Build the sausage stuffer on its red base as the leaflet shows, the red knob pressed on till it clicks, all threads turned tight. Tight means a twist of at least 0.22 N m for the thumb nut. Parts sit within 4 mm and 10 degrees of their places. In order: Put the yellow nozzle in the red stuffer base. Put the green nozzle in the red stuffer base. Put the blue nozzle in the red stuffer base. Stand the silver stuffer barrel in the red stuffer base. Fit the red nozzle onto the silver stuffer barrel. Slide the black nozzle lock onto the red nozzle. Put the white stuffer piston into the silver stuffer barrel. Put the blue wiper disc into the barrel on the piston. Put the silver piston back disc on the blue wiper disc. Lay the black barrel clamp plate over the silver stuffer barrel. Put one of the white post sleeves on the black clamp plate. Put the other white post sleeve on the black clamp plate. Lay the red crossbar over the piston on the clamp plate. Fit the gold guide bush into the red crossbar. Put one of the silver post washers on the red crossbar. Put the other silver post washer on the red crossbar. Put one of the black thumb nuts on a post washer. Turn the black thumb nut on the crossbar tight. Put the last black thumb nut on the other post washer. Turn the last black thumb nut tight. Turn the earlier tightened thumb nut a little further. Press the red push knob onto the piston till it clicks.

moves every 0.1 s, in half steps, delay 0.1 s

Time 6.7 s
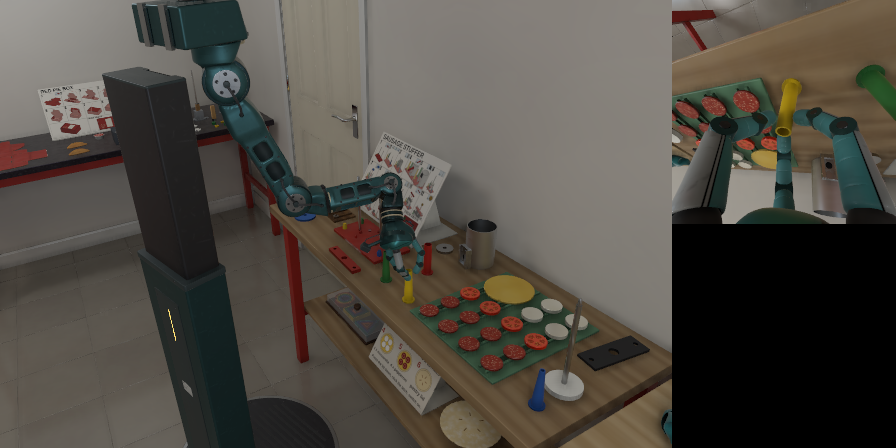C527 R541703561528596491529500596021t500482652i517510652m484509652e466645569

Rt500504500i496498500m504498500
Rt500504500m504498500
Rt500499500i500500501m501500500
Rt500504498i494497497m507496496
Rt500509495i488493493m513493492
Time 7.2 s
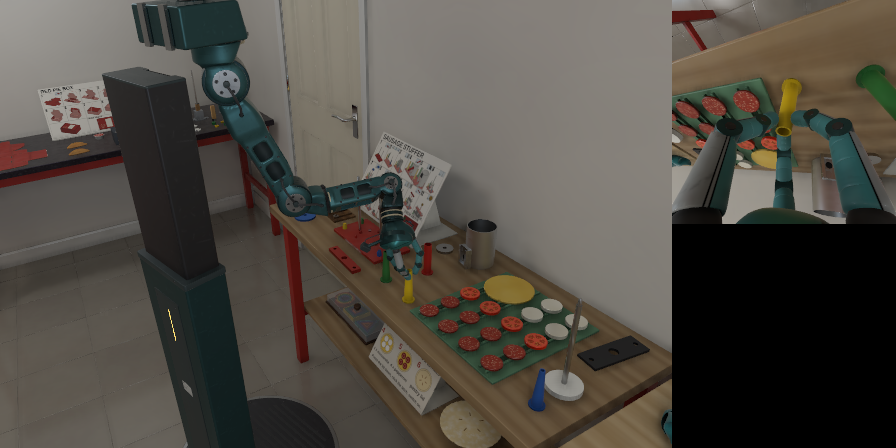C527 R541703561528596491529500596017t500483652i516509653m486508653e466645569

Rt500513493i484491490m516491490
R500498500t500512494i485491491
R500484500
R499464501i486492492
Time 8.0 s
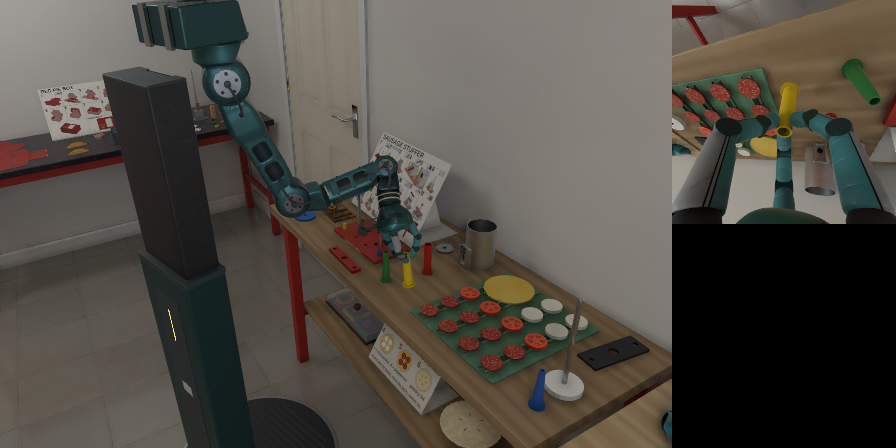C527 R538685567530595494520500598014t500485651i514508651m487507652e463646570

R474426567497470489500
R473432574497464486500
R469440578497462486500
R459452580497464486500
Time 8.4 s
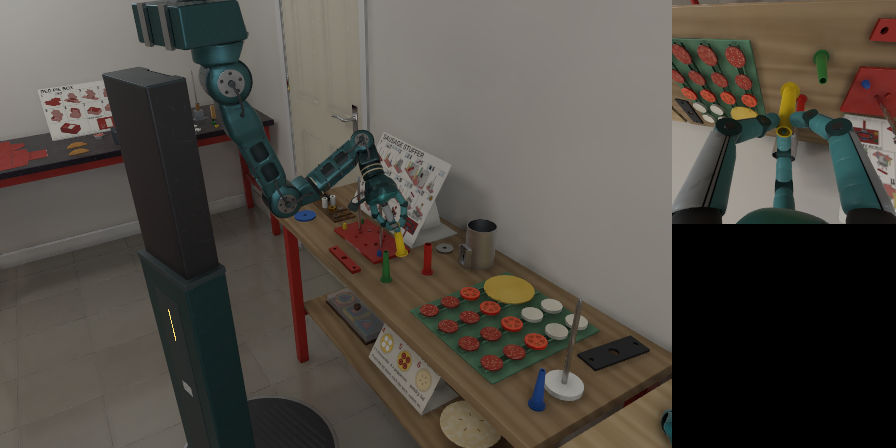C527 R533672582540592500497501600014t500485651i514508651m487507652e456648573

R451466583497466489500
R445478586500466492500
R442490586501468493500
R444502585503470497500
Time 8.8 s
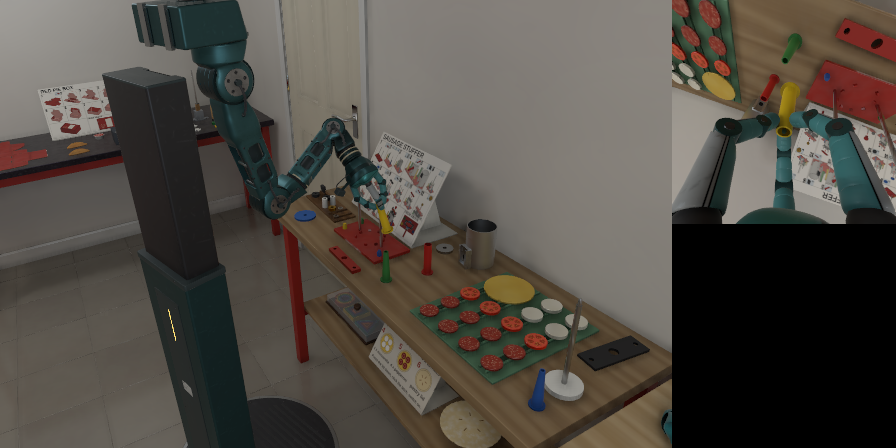C527 R521666601546589509472504596014t500485651i514508651m487507652e448649574

R446510587503472500500
R451516589503474503500
R452520590501476504500
R456522591503478506500
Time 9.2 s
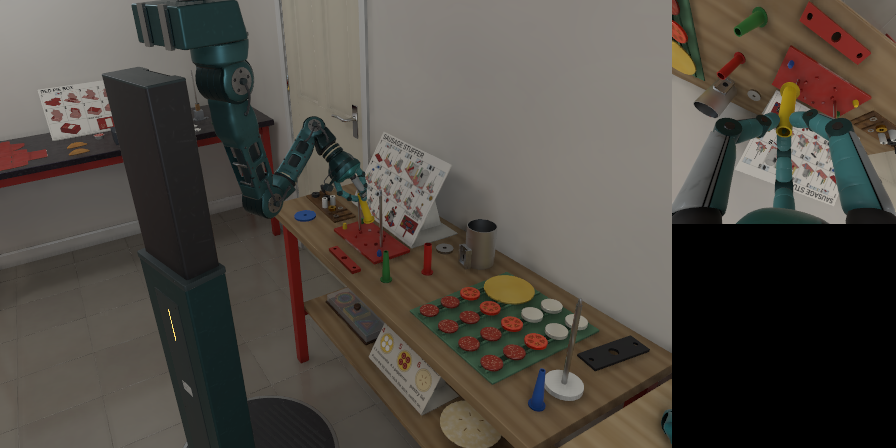C527 R509670623541589520452503588014t500485651i514508651m487507652e445649577

R459524594502480507500
R464526595499480510500
R468526597496482513500
R472528595493486516500
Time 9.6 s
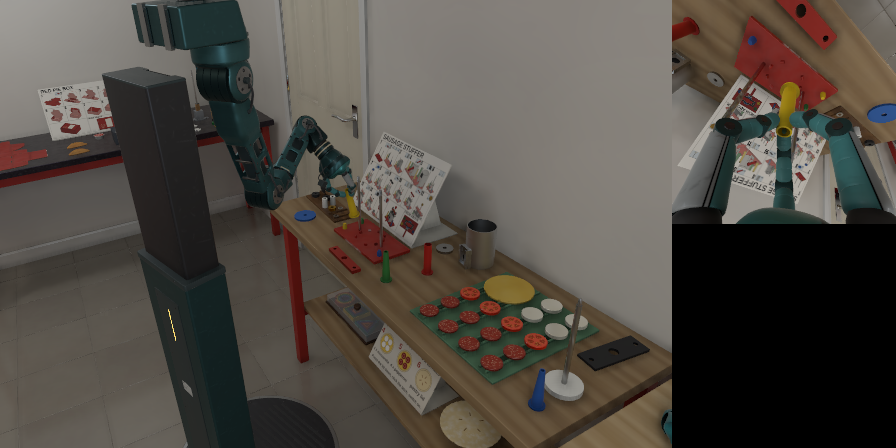C527 R502675642533592523442501581014t500485651i514508651m487507651e446646588

R479532597490488516500
R489534595490490513500
R500536581495490509500
R505538561500490503500
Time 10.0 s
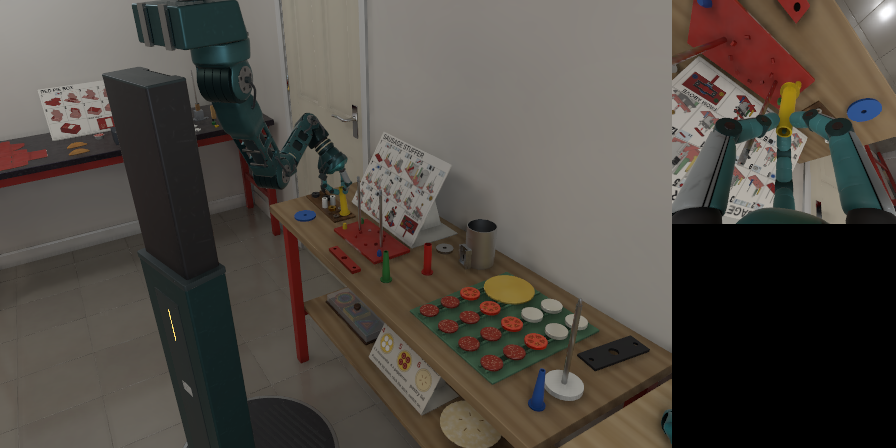C527 R499684664522596519434500576014t500485651i514508651m487507651e451638604

R505536535500492500500
R503530511
R503522500
R501514499
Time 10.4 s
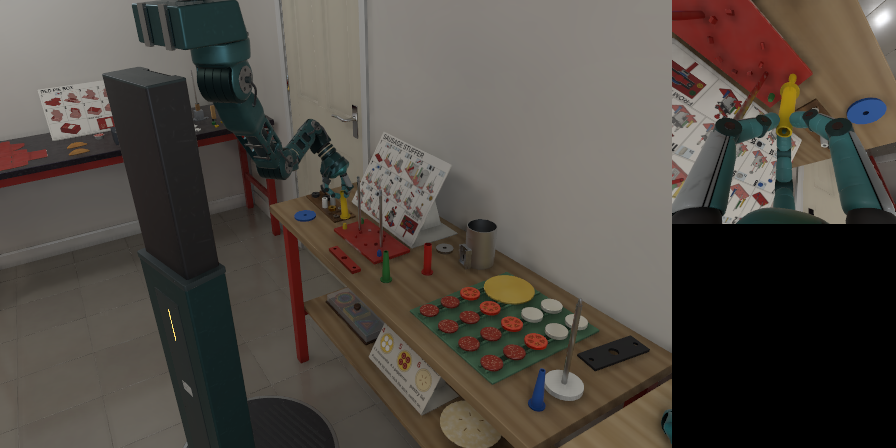C527 R500690667521596519433500574014t500485651i514508651m487507651e452636607

R501506499503500500500
R500502500
hold
R500500500
hold
